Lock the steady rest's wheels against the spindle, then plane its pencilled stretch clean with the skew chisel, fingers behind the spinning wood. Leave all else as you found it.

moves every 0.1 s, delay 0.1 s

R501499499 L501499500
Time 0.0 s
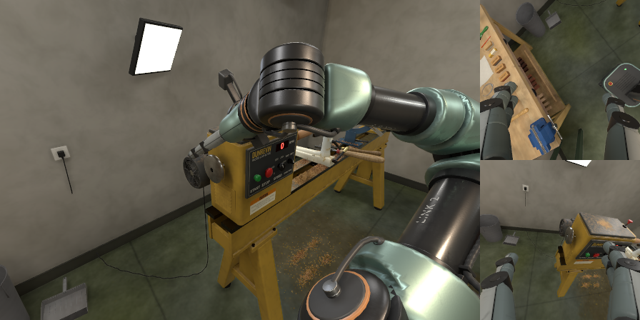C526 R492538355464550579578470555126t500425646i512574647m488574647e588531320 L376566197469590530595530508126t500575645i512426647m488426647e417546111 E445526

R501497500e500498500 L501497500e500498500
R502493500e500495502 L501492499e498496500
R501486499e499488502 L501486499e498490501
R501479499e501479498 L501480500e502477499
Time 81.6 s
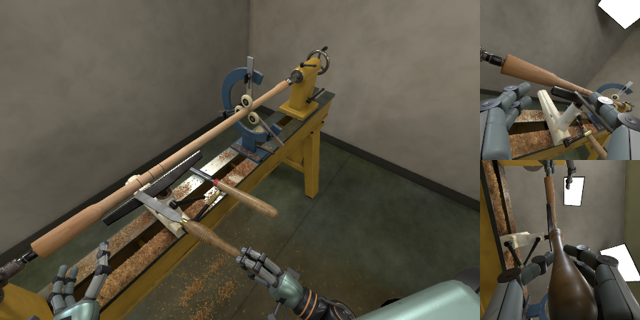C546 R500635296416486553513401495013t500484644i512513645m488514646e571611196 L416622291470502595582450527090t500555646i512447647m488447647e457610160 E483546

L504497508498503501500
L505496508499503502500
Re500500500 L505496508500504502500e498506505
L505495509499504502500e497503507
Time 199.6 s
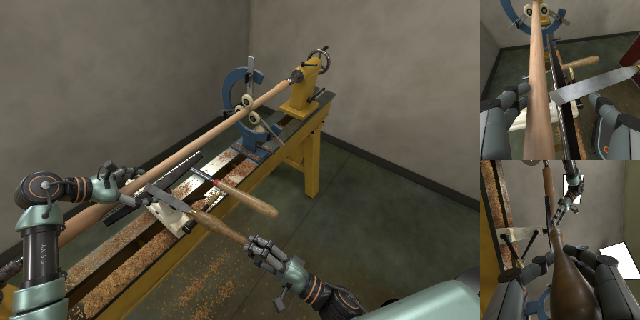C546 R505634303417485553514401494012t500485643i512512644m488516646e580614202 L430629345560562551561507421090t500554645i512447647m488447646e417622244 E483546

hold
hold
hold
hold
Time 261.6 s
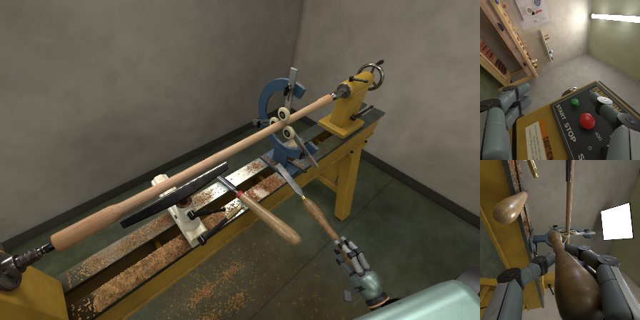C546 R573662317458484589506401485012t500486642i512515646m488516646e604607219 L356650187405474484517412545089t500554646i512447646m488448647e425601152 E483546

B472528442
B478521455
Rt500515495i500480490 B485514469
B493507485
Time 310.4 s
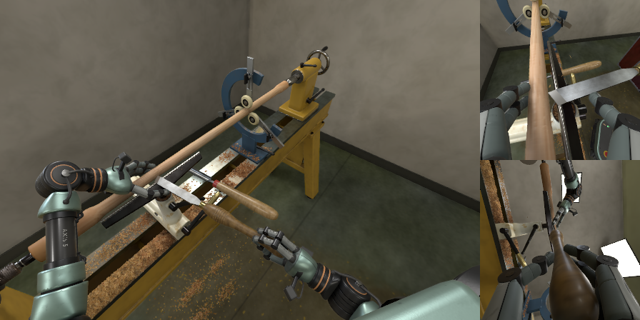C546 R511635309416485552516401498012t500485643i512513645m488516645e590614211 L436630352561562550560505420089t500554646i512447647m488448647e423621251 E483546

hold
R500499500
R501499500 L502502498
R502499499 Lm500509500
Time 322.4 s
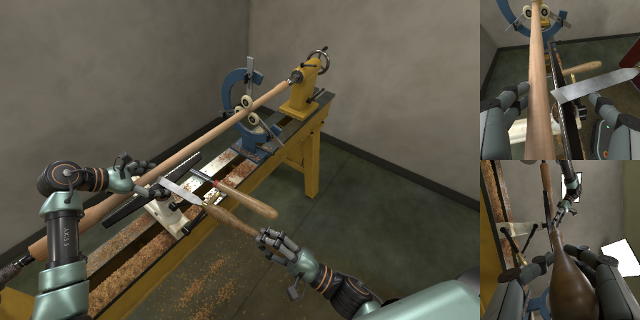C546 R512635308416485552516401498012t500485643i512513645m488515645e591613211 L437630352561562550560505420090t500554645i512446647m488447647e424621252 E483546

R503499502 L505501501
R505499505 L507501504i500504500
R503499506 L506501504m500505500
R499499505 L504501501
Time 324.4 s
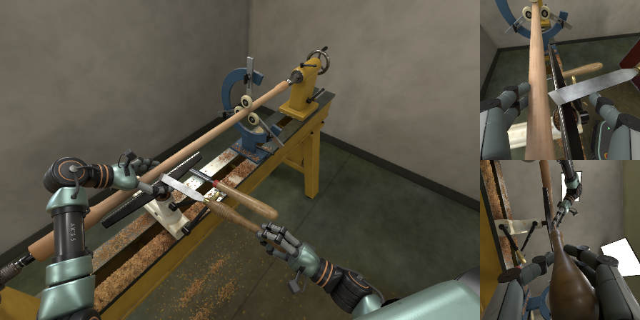C546 R513635312416485552516401498012t500485643i512513645m488515645e593614214 L439629355561562550560505420090t500554645i512448646m488447646e425620254 E483546

R500499500 L502502499
R500499500 Li500502500
R500499500 Li500502501
R500499500 L502503498i500501501
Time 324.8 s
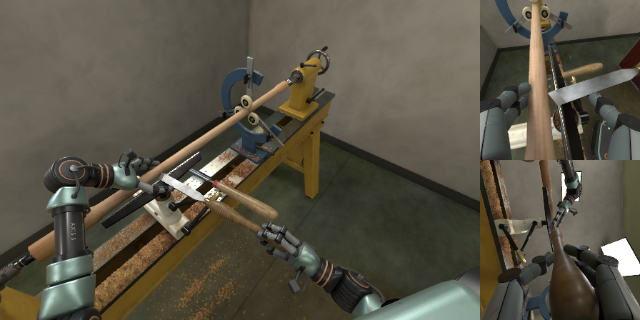C546 R513635312416485552516401498012t500485643i512513645m488515645e593614214 L439629355561562550560505420090t500554645i512448646m488447647e425620254 E483546

R500499500 Lt500499501
L502502499
R500499500
L502502499
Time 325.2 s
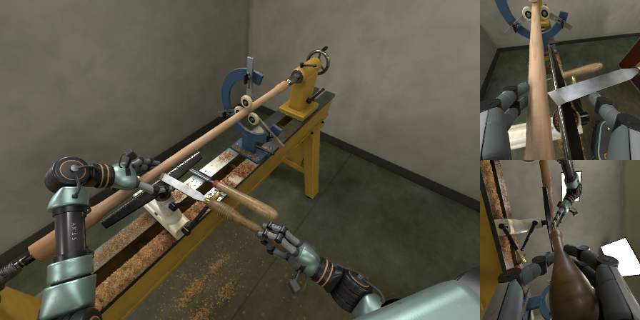C546 R514635312416485552516401498012t500485643i512513645m488515645e593614214 L439630355561562550560505420090t500554646i512446647m488447647e426620254 E483546

R500499500
L502502499
R500499500i500486494m500481492 Lt500500499
L502502499
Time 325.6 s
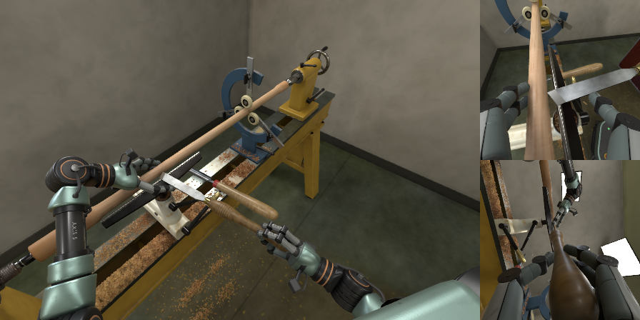C546 R514635312416485552516401498012t500485643i512513645m488515645e594614215 L439630355561562550560505420090t500554646i512447647m488447647e426619255 E483546

R500499500 Li500503500
L502502499
R501499500
L502502499
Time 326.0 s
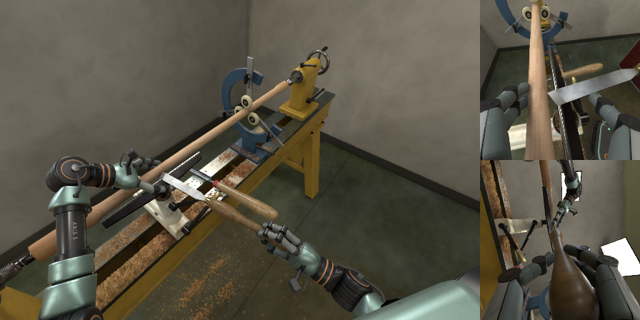C546 R514635312416485552516401498012t500485643i512513645m488516645e594614215 L440630356561562550560505421090t500554645i512447646m488447647e426619255 E483546

L503502499
R500499500
hold
R501499500 L502503499i500502501m500507500
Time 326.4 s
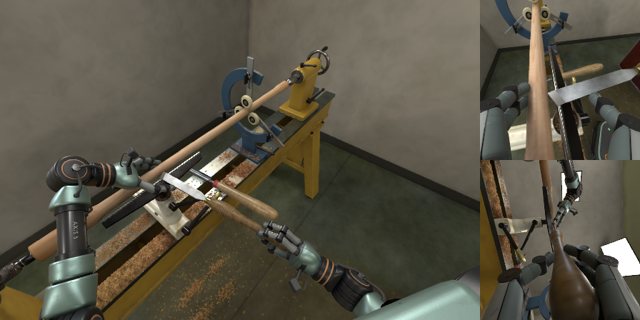C546 R514635313416485552516401498012t500485643i512513645m488516645e594614215 L440629356561562550561505421090t500554645i512447646m488446647e426619255 E483546

hold
R501499500
R502499499 L503502499t500500501
R504498497 L503502499
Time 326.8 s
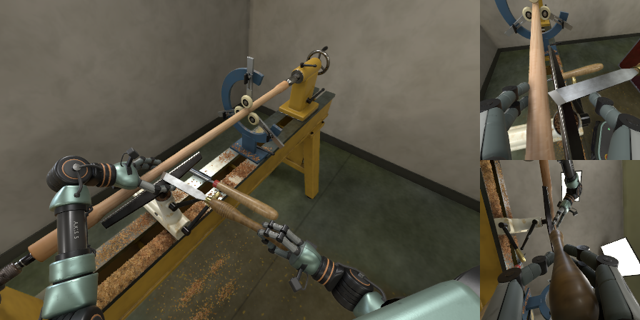C546 R515635313416485552516401498012t500485643i512513645m488516645e595614215 L440630356561562550560505421090t500554645i512446647m488447646e427619255 E483546

hold
Li500504501
Lm500506501
Li500505501
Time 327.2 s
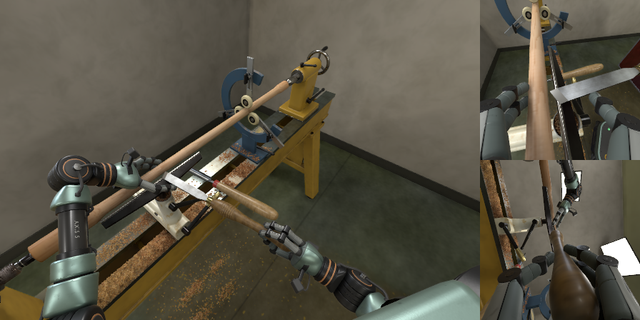C546 R515635312416485552516401498012t500485643i512513645m488516645e596613215 L440630356561562550560505421091t500554646i512446647m488447646e427619255 E483546

hold
hold
hold
R498499497 L499502495t500500499i500505500
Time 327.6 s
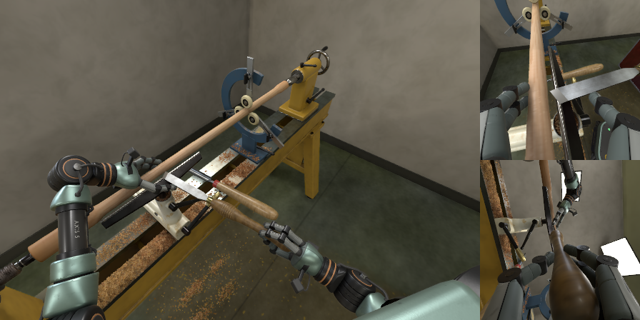C546 R515635312416485552516401498012t500485643i512513645m488516645e596613215 L440630356561562550560505421090t500554646i512446647m488447647e427619255 E483546

R496499495 L497502493
R495499493 L496502491i500505500
R495499494 L497503492
R495499498
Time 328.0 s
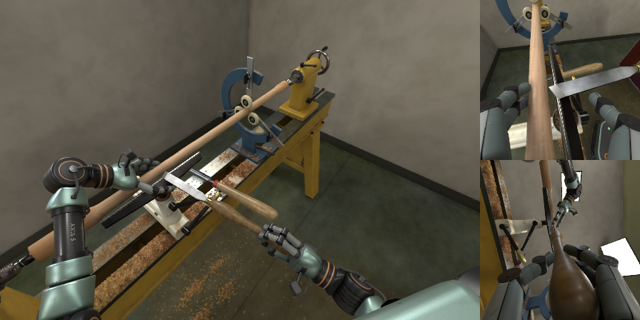C546 R514635310416485552516401498012t500485643i512513645m488516645e593613213 L439629354561562550560505421089t500554645i512448646m488447647e425620253 E483546

R496499502
Li500502501
R499499502
hold
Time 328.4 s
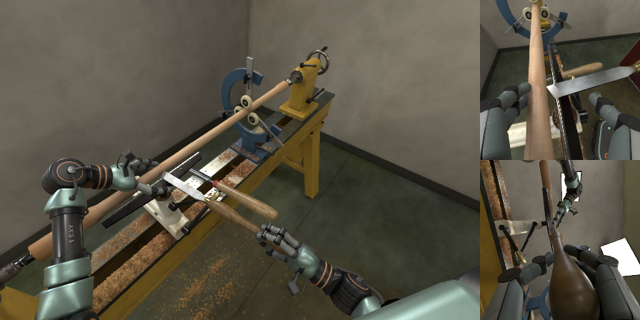C546 R513635311416485552516401498012t500485643i512513645m488516645e592614213 L438629354561562550560506421090t500554645i512448647m488446647e425620254 E483546

Li500502501m500508501
L501503499
R499498500 Lm500508500
R500499500
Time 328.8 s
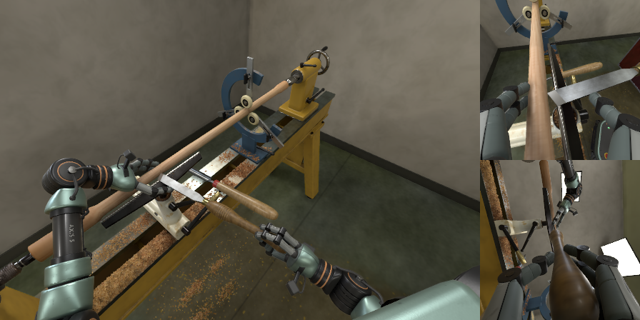C546 R513635311416485552516401498012t500485643i512513645m488516645e592614213 L438630354561562550560505420090t500554645i512447647m488447647e425620254 E483546

R500499501 Li500503500
L502502498
R500498500 Lt500500501
L502502499
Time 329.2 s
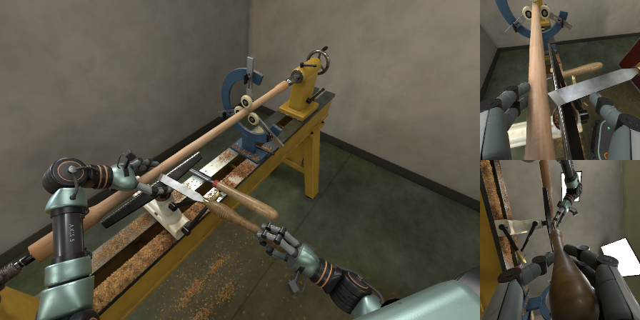C546 R513635312416485552516401498012t500485643i512513645m488516645e592614214 L438630354561562550560505420090t500554645i512447647m488447646e425620254 E483546

R500499500
Lt500499500
L503502499
R500498500 Lm500506501
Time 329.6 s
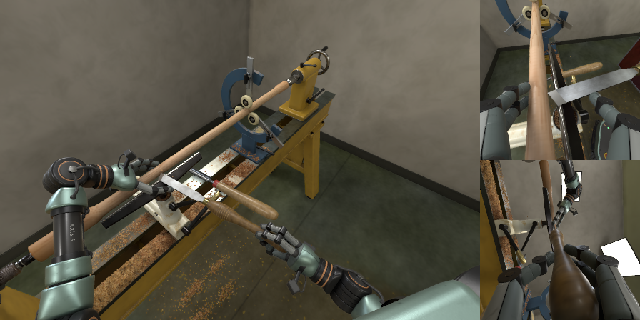C546 R513635312416485552516401498012t500485643i512513645m488516645e593614214 L439630355561562550560505420090t500554646i512447647m488448646e425620254 E483546

hold
R500499500
R500499500
L502502499
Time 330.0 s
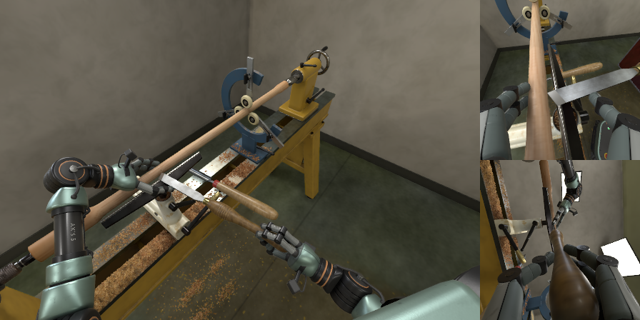C546 R513635312416485552516401498012t500485643i512513645m488516645e593614214 L439630355561562550560505420090t500554646i512447647m488447647e425620254 E483546

R500499500
R500499500 Li500502500
L502502499m500506501
R500498500
